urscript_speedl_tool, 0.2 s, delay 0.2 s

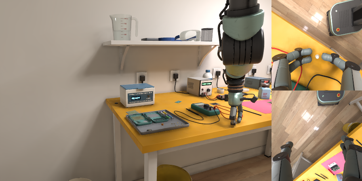R 844 134 649, 0 100 0, -91 0 42, 126, tips 0 -75 146, 12 74 147, -12 74 147. L 445 325 747, 8 99 -6, -63 0 -78, 22, tips 0 20 129, 12 -19 131, -12 -19 131. Camera 327, 0 22 98, 100 1 0

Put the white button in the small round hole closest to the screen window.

speedl(in_tool([0.000, 0.000, 0.000, 0.00, 0.00, 0.00]), a=5) # right
rq_move(0) # right
set_thumb([0.000, 0.000, 0.000]) # right
set_index([0.000, 0.000, 0.000]) # right
set_middle([0.000, 0.000, 0.000]) # right
speedl(in_tool([0.002, 0.001, -0.007, 0.00, 0.00, 0.00]), a=5) # left
rq_move(210) # left
set_thumb([0.000, 0.000, 0.000]) # left
set_index([0.000, 0.000, 0.000]) # left
set_middle([0.000, 0.000, 0.000]) # left
